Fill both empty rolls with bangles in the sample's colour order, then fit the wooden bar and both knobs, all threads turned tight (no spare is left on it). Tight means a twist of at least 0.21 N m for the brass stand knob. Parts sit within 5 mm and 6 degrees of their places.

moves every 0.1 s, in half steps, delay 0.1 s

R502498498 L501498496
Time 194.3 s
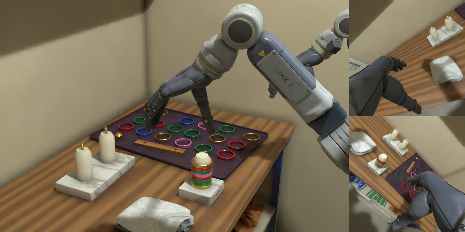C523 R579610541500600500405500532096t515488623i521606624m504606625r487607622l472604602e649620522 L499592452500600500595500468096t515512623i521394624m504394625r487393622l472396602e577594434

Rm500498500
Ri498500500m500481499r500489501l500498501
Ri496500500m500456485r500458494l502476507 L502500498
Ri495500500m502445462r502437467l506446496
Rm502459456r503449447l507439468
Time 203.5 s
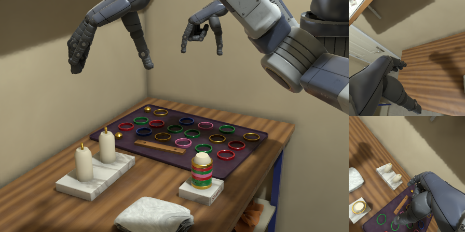C523 R513580550495600496401495515055t515499625i516595625m506543575r490540566l479539560e590590545 L469554433500600500600500501096t515512623i521394624m504394625r487393622l472396602e549556442

R496548543494534513500t500505500i500495500e491566463
R497550543494534513500t500502500e472574455
R497552543493534511500t500507500i500494500m500500497r500500498l500500498e467572450
R500554544495532511500t499500500i500498500m500501500r500500499l500500499e467566446
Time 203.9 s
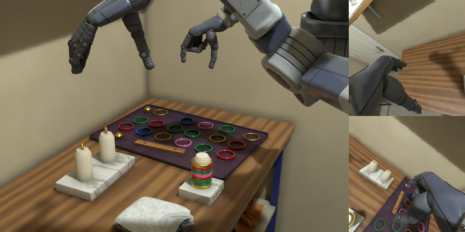C523 R511592560484598493409488540046t515504625i516588625m506543575r490540566l479539560e589604536 L470554433500600500600500501096t515512623i521394624m504394625r487393622l472396602e549556442

R504554544495532511500t500505500i500495500m500500499r500500499l500500499e466560444
R507552541493534511500t500499500i500503500m500500501r500500501l500500501e466554442
R509552539493534511500m500500501e473546445
R513554539493534511500e477542445
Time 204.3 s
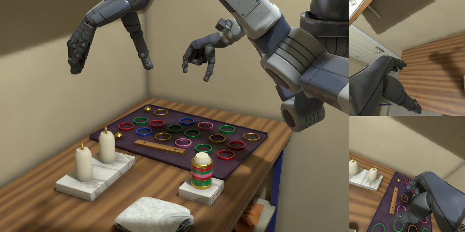C523 R511604571474596493424484562041t515508625i516584625m506544573r490540565l479539559e581618524 L469554433500600500600500501096t515512623i521394624m504394625r487393622l472396602e549556442

R517556538493534511500e483536446
R519556536493534511500
R521556536495534511500
R525556535495534511500
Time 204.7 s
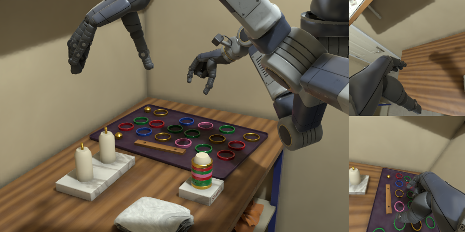C523 R514616579464593495444483581044t515506625i516587625m506544574r490540566l478539559e578625512 L469554433500600500600500501096t515512623i521394624m504394625r487393622l472396602e549556442

R526554533494534513500
R530554530494534513500
R532554528493532511500
R536554528493532511500
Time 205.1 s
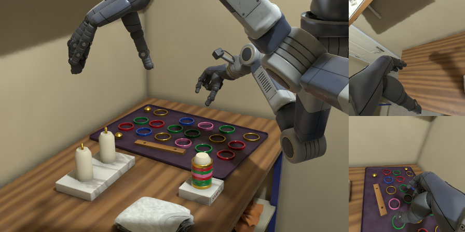C523 R519629588455589501468483593044t515506625i516587625m506544574r490540566l478539559e578630503 L470554433500600500600500501096t515512623i521394624m504394625r487393622l472396602e549556442

R538554525493534511500
R539552523493534511500
R539552521493534511500
R543552521493534511500
